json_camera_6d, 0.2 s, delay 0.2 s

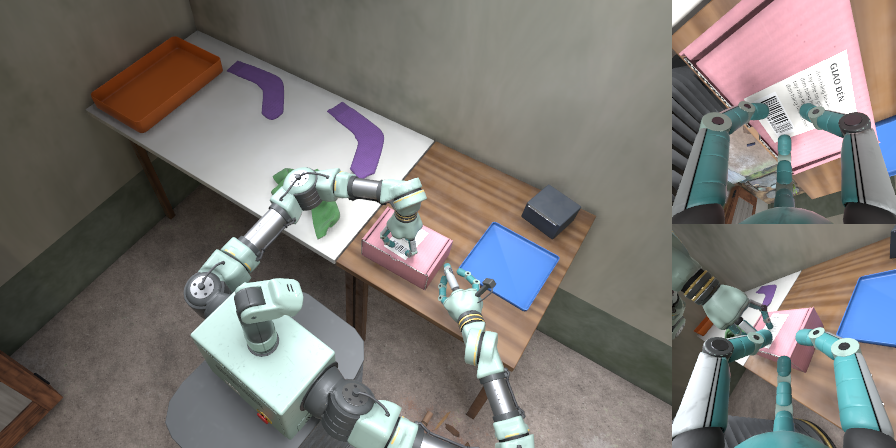R 295 128 1341, -11 -62 78, 47 65 59, 32, tips 0 -24 146, 21 12 147, -21 12 146. L 189 57 1487, 5 55 83, 57 -70 43, 41, tips 0 29 147, 25 -14 146, -25 -14 146. Base. Camera 1345, -2 -58 -81
{"right": {"position": [0.295, 0.128, 1.341], "rotation": [0.874, -0.433, -0.220, 0.472, 0.653, 0.592], "gripper": 0.032, "thumb": [0.000, -0.024, 0.146], "index": [0.021, 0.012, 0.147], "middle": [-0.021, 0.012, 0.146]}, "left": {"position": [0.189, 0.057, 1.487], "rotation": [-0.820, -0.452, 0.350, 0.570, -0.700, 0.430], "gripper": 0.041, "thumb": [0.000, 0.029, 0.147], "index": [0.025, -0.014, 0.146], "middle": [-0.025, -0.014, 0.146]}, "base": [0.000, 0.000, 0.000]}

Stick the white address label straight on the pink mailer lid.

{"right": {"position": [0.296, 0.128, 1.342], "rotation": [0.875, -0.433, -0.219, 0.471, 0.654, 0.591], "gripper": 0.032, "thumb": [0.000, -0.024, 0.147], "index": [0.021, 0.012, 0.147], "middle": [-0.021, 0.012, 0.146]}, "left": {"position": [0.179, 0.061, 1.465], "rotation": [-0.820, -0.454, 0.349, 0.571, -0.699, 0.431], "gripper": 0.042, "thumb": [0.000, 0.029, 0.147], "index": [0.025, -0.015, 0.147], "middle": [-0.025, -0.015, 0.147]}, "base": [0.000, 0.000, 0.000]}
